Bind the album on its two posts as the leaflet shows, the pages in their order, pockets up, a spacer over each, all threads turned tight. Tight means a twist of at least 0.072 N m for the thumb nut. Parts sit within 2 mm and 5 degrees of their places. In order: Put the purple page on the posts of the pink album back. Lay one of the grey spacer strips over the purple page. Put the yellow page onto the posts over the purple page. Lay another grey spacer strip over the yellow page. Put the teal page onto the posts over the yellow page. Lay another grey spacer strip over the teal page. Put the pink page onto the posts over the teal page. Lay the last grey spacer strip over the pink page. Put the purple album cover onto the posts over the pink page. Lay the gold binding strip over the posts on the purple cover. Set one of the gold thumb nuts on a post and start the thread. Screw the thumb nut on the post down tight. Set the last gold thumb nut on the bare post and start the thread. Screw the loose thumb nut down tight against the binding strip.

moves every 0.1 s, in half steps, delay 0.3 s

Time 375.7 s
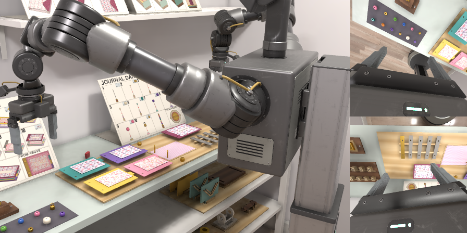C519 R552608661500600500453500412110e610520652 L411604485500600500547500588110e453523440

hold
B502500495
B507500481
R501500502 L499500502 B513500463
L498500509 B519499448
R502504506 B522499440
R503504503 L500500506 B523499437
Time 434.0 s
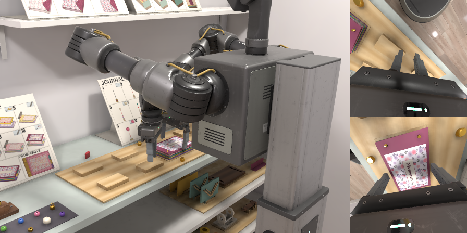C519 R502652610496600508426492566110e541551642 L484646556500600500479500402030e437545534

R507488502491500497500
R515476508486504494460
R535474527488522495460e547478530
R556480546495542497460e565484543
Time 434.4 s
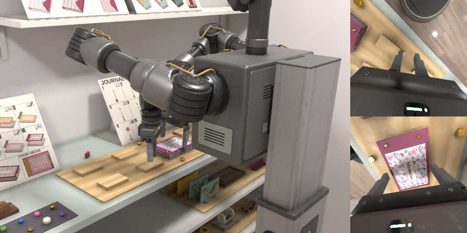C519 R503651610497600506426494566110e542550644 L484646556500600500479500402030e437545534

R570488560500552500460e580496551
R576496565500554500460e586500550
R576500567500554500461
R574500566499552498500
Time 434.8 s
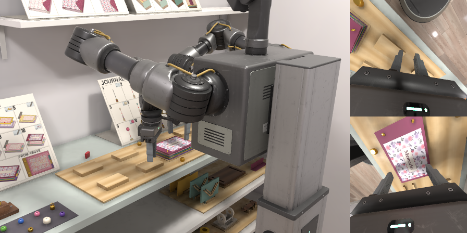C519 R511646617500600500441500581073e555548652 L484646556500600500479500402030e437545534

R574500566499552498500
R573498564502552499500
R576498565502554499500
R576500565500552500500e597504517
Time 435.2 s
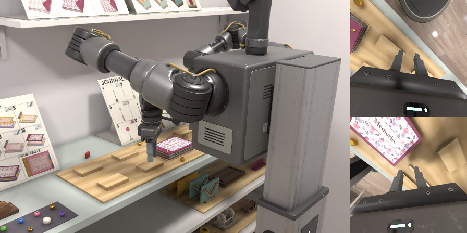C519 R527646631500600499476501597027e575548661 L484646556500600500479500402030e437545534

R576502567500552500500e600502512
R576500567500554500500 L500500500
R575498563499552498500
R570500560501552498500
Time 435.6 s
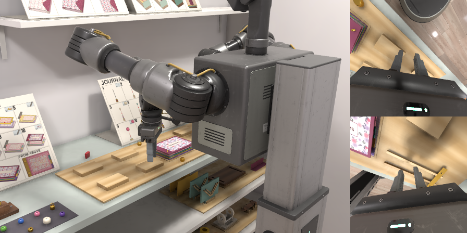C519 R545646647500600500520500598027e596549666 L484646556500600500479500402030e437545534

R557500550502552499500
R542500537502550499500
R520500519500532500500
hold
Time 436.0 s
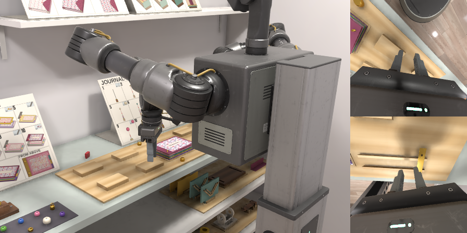C519 R558646659500600500552500585027e614552666 L484646556500600500479500402030e437545534

R500500500
hold
R500504500
R499532498
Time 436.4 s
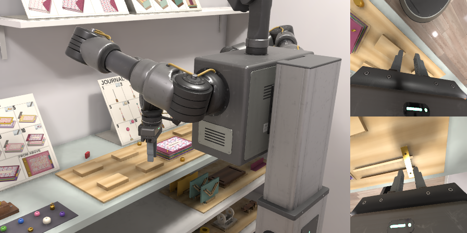C519 R562646662500600499567501574027e618553665 L484646556500600500479500402030e437545534

R499558496e481524506
R499558496
R498540501
R500522500
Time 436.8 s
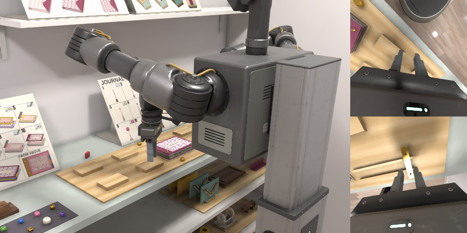C519 R562650662500600499567500574027e616556666 L484646556500600500479500402030e437545534

R501510498
R499504498
hold
hold
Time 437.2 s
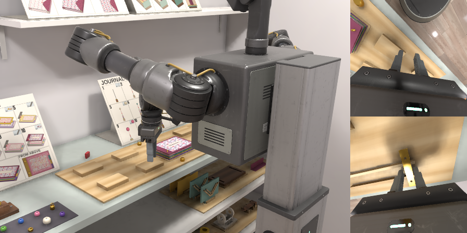C519 R562658662500600499567500574027e615559666 L484646556500600500479500402030e437545534

R500498500500500500487
R500498500
hold
hold
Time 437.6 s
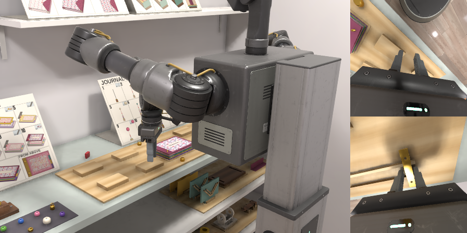C519 R562659662500600499567500574027e615559666 L484646556500600500479500402030e437545534

R500498500
R500486500
R498472499
R486454488
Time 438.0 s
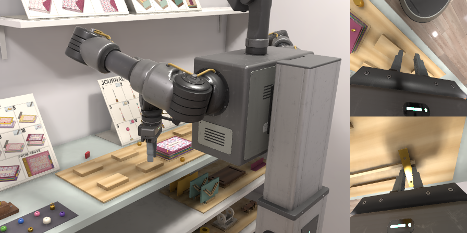C519 R562658662500600499567500574019e615559666 L484646556500600500479500402030e437545534

R471442473
R449452455
R434472438e421476501
R426490432e403478498
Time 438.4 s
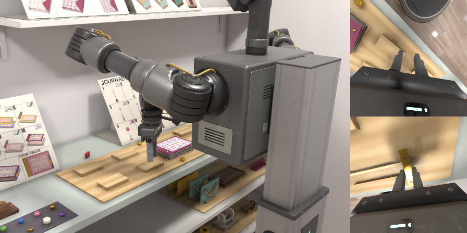C519 R560651660500600500567501574019e614554666 L484646556500600500479500402030e437545534

R423496431e398488493
R422500429e397498489
R425500431500500500500e399498484
R426500432e399498478
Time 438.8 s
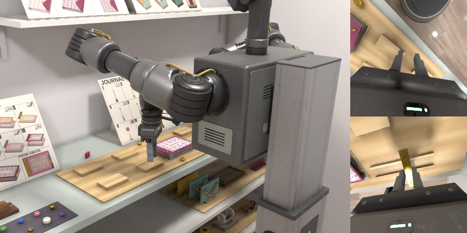C519 R546646648500600500567500574019e595550665 L484646556500600500479500402030e437545534

R423500431e400498472
R423498431
R425500431
R423500431
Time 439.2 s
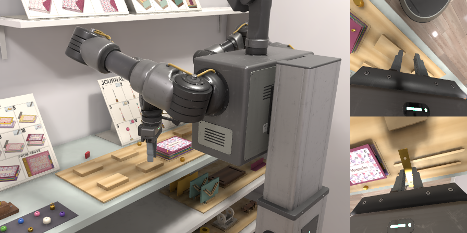C519 R530646633501600500567500574019e573549661 L484646556500600500479500402030e437545534

R424498433
R424498433
R425500431e421502444
R426500432e423500437
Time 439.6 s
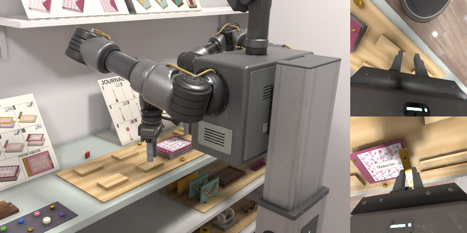C519 R512646616501600500567499574019e553550652 L484646556500600500479500402030e437545534

R429498436e432502439
R442500446e447504449
R459500462
R480498483
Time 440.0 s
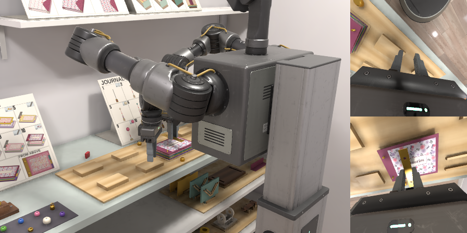C519 R498646604501600500567499574019e537551639 L484646556500600500479500402030e437545534

R494498495
hold
hold
R498516501
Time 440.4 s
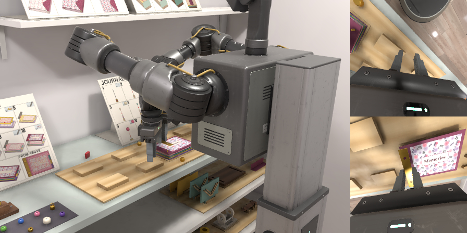C519 R491646597501600500567500574019e532551634 L484646556500600500479500402030e437545534

R498530501500498500500
R498530501
R500522500
R500516500
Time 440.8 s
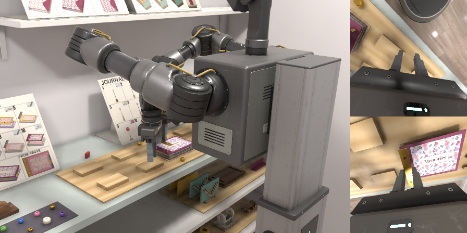C519 R490648597501600500567500574019e531554634 L484646556500600500479500402030e437545534

R502512499
R502510499
R500510500
hold
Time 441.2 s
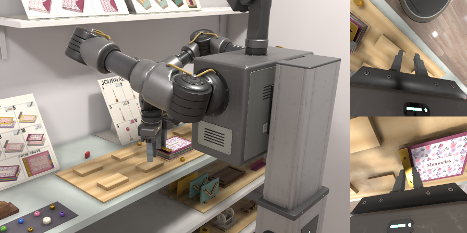C519 R490653597500600500567500575019e531557634 L484646556500600500479500402030e437545534

hold
hold
R499500498500500500510
R500500500500500500504
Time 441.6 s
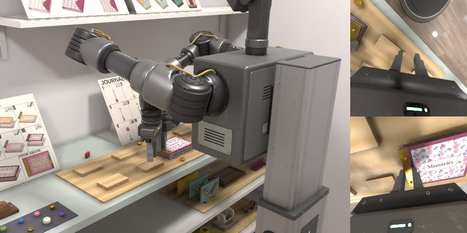C519 R490654597500600500566500575019e531558634 L484646556500600500479500402030e437545534

hold
R500498500
R500494500
R502480499
R502468508500496500506
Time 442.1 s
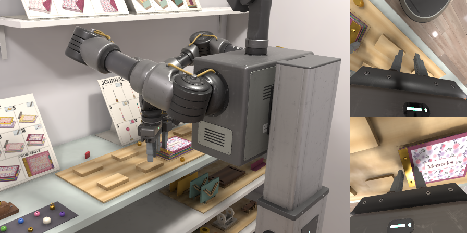C519 R490654597500600500566500575023e531558633 L484646556500600500479500402030e437545534

R508464535500474500500
R515466564500450500500 L502500501
R521478590500440500500 L512500511
R523492604500440500500e552474543 L522500525e523494527
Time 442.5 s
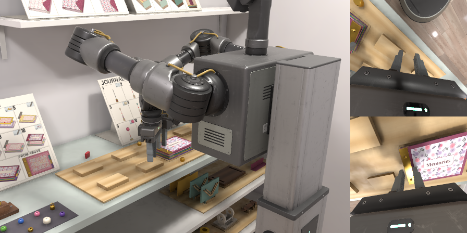C519 R490650598500600500564500577024e533553635 L484646556500600500479500402030e437545534

R524498610500440500500e551478539 L537500541
R524498610500438500500e553482538 L547498553
R526500607498440501500e547488532 L552500555
R524500608500440500500 L552500555
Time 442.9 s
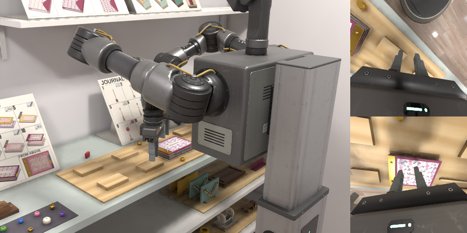C519 R495646621500600500521500598029e544547644 L488646561500600500479500402030e441544540

R522500610500438500500 L552500555
R523500606500438500500e540510528 L552498555
R523500604501438502500e538526530 L553498557
R522500594501440502500e530526524 L550500556
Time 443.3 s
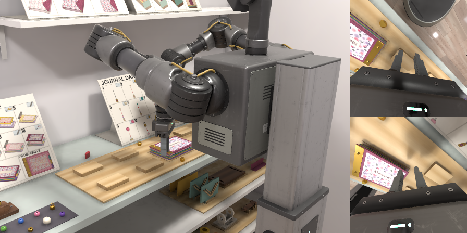C519 R500646644501600499476501597029e553545650 L499646573500600499479499402030e452545550

R518500574500440500500e519516513 L543500548
R510498549502444499500e508510506 L533500534
R504500522502466499500e503508503 L517500516
hold
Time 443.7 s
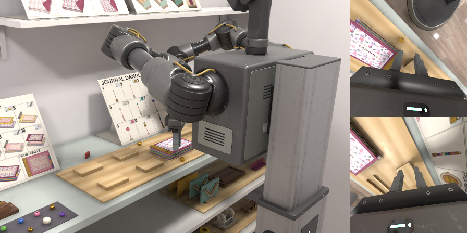C519 R505646664500600499437501578029e560549655 L509646585500600499479499402030e463546559

R500500500500498500500
R500500500
hold
hold
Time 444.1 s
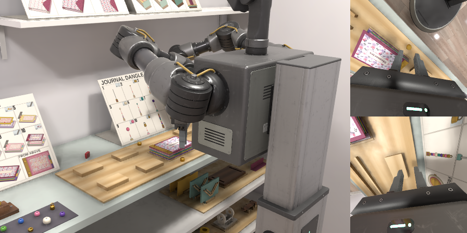C519 R505646666500600500426500567029e560550656 L512646587500600500479500402030e465547560

L500498500
R499498498
R499498498
hold
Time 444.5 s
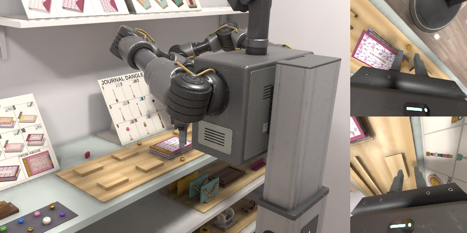C519 R505646667500600500426501567029e560550656 L512646587500600500479500402030e465547560

R499500498
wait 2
L499522498
L499558496
L499568496
L499552498
